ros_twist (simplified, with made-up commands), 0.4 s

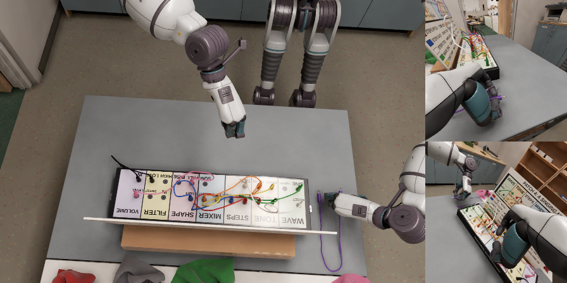R 532 -291 272, 1 0 -100, 90 43 1, 7, tips 24 39 133, 26 78 135, 8 54 93. L 650 90 39, -47 2 -88, 3 100 0, 0, tips 25 -42 133, 27 -68 136, 9 -55 82. Base. Camera 1025 -337 1194, -43 0 -90, -5 100 3

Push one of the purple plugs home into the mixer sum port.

right_twist: {linear: {x: 0.000, y: 0.000, z: 0.000}, angular: {x: 0.00, y: 0.00, z: 0.00}}
right_gripper: {position: 0.007}
right_thumb: {thumb_x: 0.000, thumb_y: 0.000, thumb_z: 0.000}
right_index: {index_x: 0.000, index_y: 0.000, index_z: 0.000}
right_middle: {middle_x: 0.000, middle_y: 0.000, middle_z: 0.000}
left_twist: {linear: {x: 0.001, y: 0.000, z: 0.008}, angular: {x: 0.00, y: 0.00, z: 0.00}}
left_gripper: {position: 0.000}
left_thumb: {thumb_x: -0.002, thumb_y: -0.004, thumb_z: -0.001}
left_index: {index_x: 0.000, index_y: 0.000, index_z: 0.000}
left_middle: {middle_x: 0.000, middle_y: 0.000, middle_z: 0.000}
cmd_vel: {linear: {x: 0.000, y: 0.000}, angular: {z: 0.000}}
